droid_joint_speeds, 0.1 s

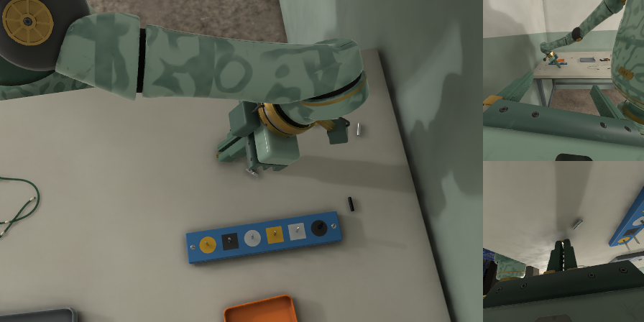R joints 40 42 -30 44 101 -138 47, 356 -514 21, -55 6 -83, -14 -99 1, 4. L joints 10 32 -12 109 141 -90 117, 359 108 233, -7 -99 -8, -96 9 -25, 110. Torso joints 390. Camera 325 -744 658, 7 31 -95, 96 -27 -2

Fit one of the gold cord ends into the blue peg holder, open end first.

[-0.42, 0.48, 0.01, 1.19, -0.03, 0.20, 0.97, 1.00, 0.00, 0.00, 0.00, 0.00, 0.00, 0.00, 0.00, 0.00, 0.000]
